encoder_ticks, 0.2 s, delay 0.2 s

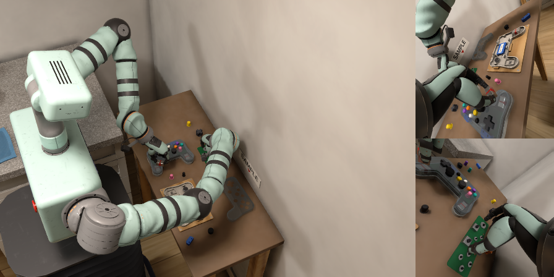R joints 66 8 -59 50 104 -66 -32, 501 102 45, 0 0 -100, 0 100 0, 44, tips 12 0 105, 13 78 105, 6 37 63. L joints 92 54 -127 136 21 -57 121, 327 125 65, -1 0 -100, -80 61 1, 11, tips 13 -23 104, 12 -56 105, 6 -37 53. Torso joints 327. Base. Camera 4 -836 1452, 29 55 -78, 90 -43 3
2800,2138,1372,2619,3231,1298,1689,44,12,0,105,13,78,105,6,37,63,3097,2665,604,3593,2282,1403,3427,11,13,-23,104,12,-56,105,6,-37,53,327,0,0,2048

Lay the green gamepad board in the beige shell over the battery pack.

2798,2136,1370,2618,3225,1303,1687,44,12,0,105,13,78,106,6,37,63,2996,2362,804,3480,2736,875,3869,0,14,-36,100,15,-42,101,5,-37,53,326,0,0,2048
